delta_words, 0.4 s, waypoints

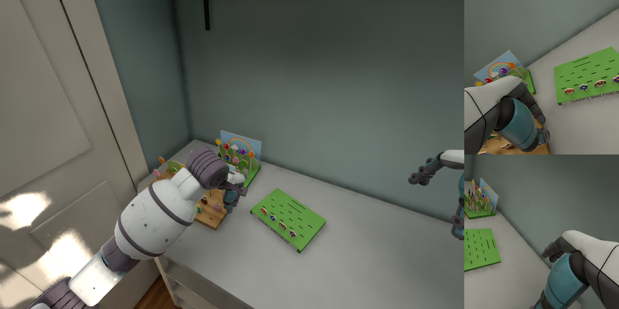R 444 361 305, 0 100 0, 13 0 99, 119, tips 21 -14 152, 30 130 154, 6 130 155. L -1 574 469, -5 100 -9, -43 -10 -90, 2, tips 21 -42 153, 24 -74 155, 9 -54 93. Base. Head 7 37. Camera 684, 0 61 79, 100 0 0

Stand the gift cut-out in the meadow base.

R near 1 tipaway 0 L left 135 up 3 away 40 tipaway 12 ccw 6 tipright 5t500500500i499500500m500500500
